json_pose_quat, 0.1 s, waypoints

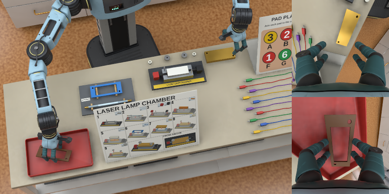R 630 -525 834, 29 -17 -94, 81 -48 34, 54, tips 19 -35 131, 19 35 131, -19 35 131, -19 -35 131. L 474 388 937, 0 0 -100, -99 -11 0, 68, tips 18 42 131, 19 -42 131, -19 -42 131, -19 42 131. Base. Camera 1239 -310 2625, -36 13 -92, 36 93 -1
{"right": {"position": [0.630, -0.525, 0.834], "rotation": [0.148, 0.856, 0.488, 0.085], "gripper": 0.054, "thumb": [0.019, -0.035, 0.131], "index": [0.019, 0.035, 0.131], "middle": [-0.019, 0.035, 0.131], "ring": [-0.019, -0.035, 0.131]}, "left": {"position": [0.474, 0.388, 0.937], "rotation": [0.001, 0.746, -0.665, 0.001], "gripper": 0.068, "thumb": [0.018, 0.042, 0.131], "index": [0.019, -0.042, 0.131], "middle": [-0.019, -0.042, 0.131], "ring": [-0.019, 0.042, 0.131]}, "base": [0.000, 0.000, 0.000]}

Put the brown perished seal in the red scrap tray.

{"right": {"position": [0.630, -0.523, 0.834], "rotation": [0.146, 0.854, 0.492, 0.083], "gripper": 0.039, "thumb": [0.019, -0.024, 0.129], "index": [0.019, 0.018, 0.128], "middle": [-0.019, 0.018, 0.128], "ring": [-0.019, -0.018, 0.128]}, "left": {"rotation": [0.002, 0.746, -0.665, 0.002], "index": [0.019, -0.043, 0.131], "middle": [-0.019, -0.043, 0.131]}, "base": [0.001, -0.001, 0.001]}
